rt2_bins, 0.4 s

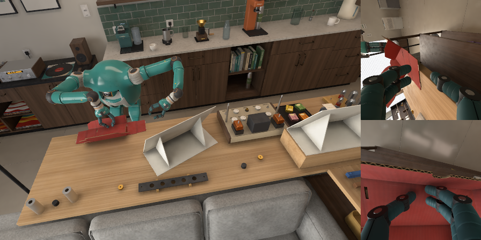R 501 82 893, 10 19 -98, -44 89 13, 15, tips 0 -17 146, 12 15 146, -12 16 147. L 431 377 903, 34 -79 -52, 1 55 -83, 33, tips 0 25 145, 12 -25 147, -12 -24 146. Base. Camera 1511 638 1854, -73 -5 -68, 0 100 -7

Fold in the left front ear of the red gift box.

0 156 118 134 132 134 100 221 128 128 128 128 128 128 128 128 128 126 129 70 129 127 128 187 128 128 128 128 128 128 128 128 128 128 128 128
